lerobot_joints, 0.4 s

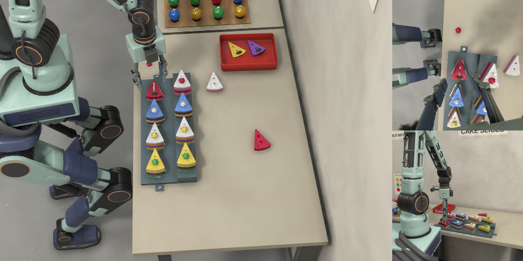R joints 23 3 11 138 -1 39 67, 324 -63 88, 0 0 -100, 98 20 0, 61. Torso joints 223. Base. Camera 248 -1153 1365, 11 56 -82, 98 -21 -2
{"j1.pos": 22.9, "j2.pos": 2.5, "j3.pos": 11.1, "j4.pos": 137.9, "j5.pos": -0.9, "j6.pos": 39.4, "j7.pos": 67.1, "grip.pos": 44, "t1.pos": 222.7, "forward.pos": 0.0, "left.pos": 0.0, "turn_left.pos": 0.0}

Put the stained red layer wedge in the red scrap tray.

{"j1.pos": 22.6, "j2.pos": 6.4, "j3.pos": 10.8, "j4.pos": 139.2, "j5.pos": -2.3, "j6.pos": 34.2, "j7.pos": 68.3, "grip.pos": 44, "t1.pos": 222.7, "forward.pos": -0.1, "left.pos": 0.0, "turn_left.pos": 0.0}
